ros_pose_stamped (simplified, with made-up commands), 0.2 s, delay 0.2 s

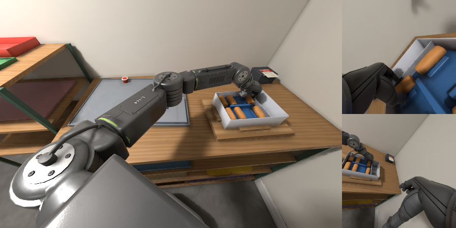R 398 -318 389, 0 0 -100, 100 0 0, 81, tips 13 -10 103, 18 89 104, 3 90 105, -11 90 102, -24 88 86. L 709 -50 87, 26 -10 -96, -56 80 -24, 14, tips 11 -21 104, 12 -57 106, 6 -38 53, -9 -36 47, -18 -35 42. Base. Head 33 48. Camera 119 41 468, 56 36 -75, 54 -84 0
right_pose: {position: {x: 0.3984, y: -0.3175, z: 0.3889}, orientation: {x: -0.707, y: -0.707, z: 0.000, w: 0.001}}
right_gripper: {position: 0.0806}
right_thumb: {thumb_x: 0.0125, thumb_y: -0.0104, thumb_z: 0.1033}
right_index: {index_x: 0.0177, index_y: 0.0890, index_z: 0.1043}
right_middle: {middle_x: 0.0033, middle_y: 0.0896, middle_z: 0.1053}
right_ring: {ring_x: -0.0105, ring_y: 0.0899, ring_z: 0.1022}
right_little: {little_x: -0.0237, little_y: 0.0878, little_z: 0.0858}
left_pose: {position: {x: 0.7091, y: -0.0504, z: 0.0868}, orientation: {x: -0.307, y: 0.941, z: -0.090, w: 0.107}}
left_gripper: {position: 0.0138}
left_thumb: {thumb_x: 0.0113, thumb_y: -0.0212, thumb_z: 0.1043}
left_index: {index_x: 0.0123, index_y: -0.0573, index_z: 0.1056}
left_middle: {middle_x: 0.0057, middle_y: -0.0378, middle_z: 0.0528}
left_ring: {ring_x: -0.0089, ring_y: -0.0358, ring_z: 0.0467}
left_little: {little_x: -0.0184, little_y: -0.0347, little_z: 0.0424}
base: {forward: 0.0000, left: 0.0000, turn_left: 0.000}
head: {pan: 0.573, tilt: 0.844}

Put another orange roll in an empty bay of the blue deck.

right_pose: {position: {x: 0.3987, y: -0.3176, z: 0.3888}, orientation: {x: -0.707, y: -0.707, z: 0.000, w: 0.002}}
left_pose: {position: {x: 0.7094, y: -0.0506, z: 0.0857}, orientation: {x: -0.306, y: 0.941, z: -0.091, w: 0.107}}
left_gripper: {position: 0.0187}
left_thumb: {thumb_x: 0.0113, thumb_y: -0.0173, thumb_z: 0.1043}
left_index: {index_x: 0.0122, index_y: -0.0605, index_z: 0.1058}
left_ring: {ring_x: -0.0091, ring_y: -0.0360, ring_z: 0.0463}
left_little: {little_x: -0.0180, little_y: -0.0347, little_z: 0.0424}
base: {forward: -0.0001, left: 0.0000, turn_left: 0.000}
